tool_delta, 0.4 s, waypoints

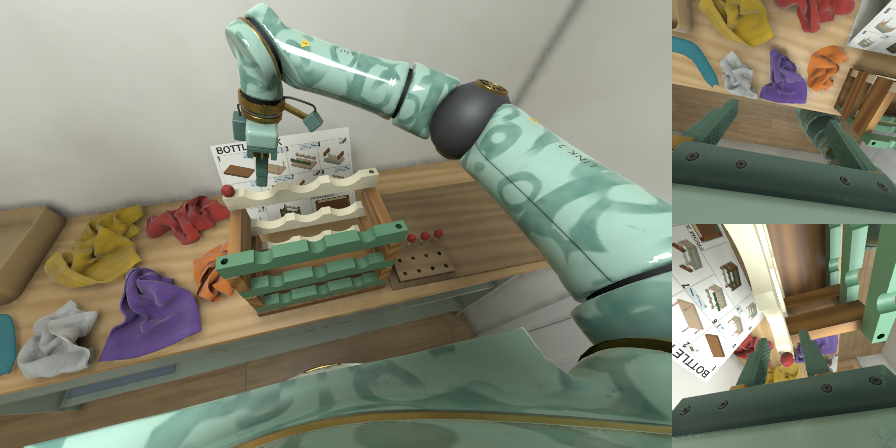R -151 300 359, -25 97 -4, 20 1 -98, 38. L -530 177 241, 0 100 0, 98 0 20, 110. Base. Camera 647, 0 80 61, 100 0 0

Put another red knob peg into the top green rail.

R648521470499512500500 L500500500500500500500 B500500500
